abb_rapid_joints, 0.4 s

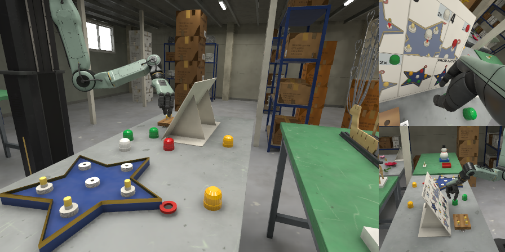R joints -23 2 109 -37 -99 66, 521 57 104, 0 -1 -100, 59 -81 1, 14, tips 20 33 148, 20 79 150, 8 52 89, -14 48 80. Torso joints 786. Base. Camera 778 -913 330, -14 95 -28, 99 15 3
MoveAbsJ [-22.6,1.8,109.4,-36.8,-99.1,66.3], vmax, fine, tool0;
g_MoveTo 13.8;
Set_thumb [20.0,32.8,148.2];
Set_index [20.3,79.1,149.9];
Set_middle [8.3,52.4,89.3];
Set_ring [-13.7,48.5,79.8];
Set_torso [785.5];
Set_base [0.0,0.0,0.0];

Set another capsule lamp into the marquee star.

MoveAbsJ [-34.7,9.5,100.1,-38.4,-104.6,76.3], vmax, fine, tool0;
g_MoveTo 14.3;
Set_thumb [20.4,33.1,148.2];
Set_index [20.0,79.3,149.8];
Set_middle [7.4,52.4,88.7];
Set_ring [-13.6,48.5,79.9];
